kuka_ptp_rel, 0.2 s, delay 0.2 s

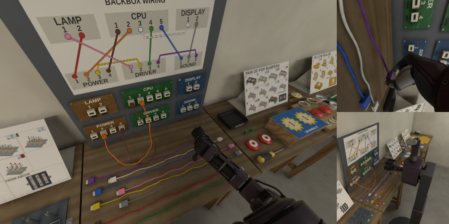R joints 0 36 -12 102 -12 -57 5, 475 -379 917, 16 -69 -71, 98 18 5, 8, tips 12 24 104, 13 52 105, 6 37 53, -9 36 47, -18 35 43. Torso joints 800. Base. Head -23 43. Camera 127 -35 1527, 67 -28 -68, -39 -92 0

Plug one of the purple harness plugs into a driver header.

PTP_REL {A1 -3.21, A2 6.94, A3 0.59, A4 4.58, A5 7.39, A6 4.32, A7 -2.58}
GRIP(0.0)
SET_thumb({thumb_x 0.8, thumb_y 4.2, thumb_z -2.8})
SET_index({index_x 0.9, index_y -5.1, index_z -2.9})
